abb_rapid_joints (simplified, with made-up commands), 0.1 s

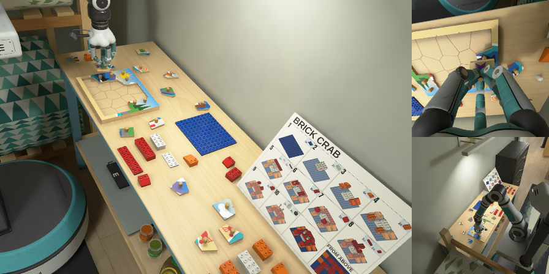R joints -2 28 130 3 21 -29, 461 35 104, 0 0 -100, 88 47 0, 8, tips 0 -11 147, 11 -4 146, 7 10 148, -7 10 147, -11 -4 147. Torso joints 715. Base. Camera 71 -1067 792, 51 55 -67, 81 -56 16
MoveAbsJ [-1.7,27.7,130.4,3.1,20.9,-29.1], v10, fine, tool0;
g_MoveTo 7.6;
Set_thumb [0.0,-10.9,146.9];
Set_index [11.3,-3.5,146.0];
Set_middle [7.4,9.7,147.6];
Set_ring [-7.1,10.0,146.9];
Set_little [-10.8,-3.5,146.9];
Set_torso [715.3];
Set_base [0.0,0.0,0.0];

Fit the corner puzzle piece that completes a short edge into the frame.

MoveAbsJ [-1.7,27.7,130.9,3.2,20.4,-29.1], v20, fine, tool0;
g_MoveTo 0.0;
Set_thumb [0.0,1.3,140.1];
Set_index [-3.0,1.0,136.6];
Set_middle [-4.4,-5.2,135.7];
Set_ring [2.0,-4.8,136.9];
Set_little [5.3,2.1,137.0];
Set_base [0.0,-0.2,0.0];
